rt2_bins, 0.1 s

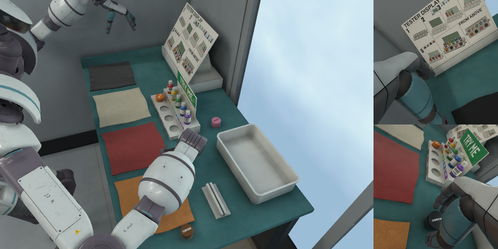R 650 -245 39, 4 -3 -100, 36 93 -1, 60, tips 21 18 153, 30 98 155, 6 98 154. L 584 572 239, 0 0 -100, -100 0 0, 119, tips 21 13 152, 30 -130 154, 6 -130 154. Base. Camera 347 -915 968, 29 65 -70, 93 -37 4

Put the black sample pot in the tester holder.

0 128 128 127 128 128 128 127 128 128 128 128 128 128 128 128 128 128 128 128 128 128 128 0 128 128 128 128 128 128 128 128 128 128 128 128
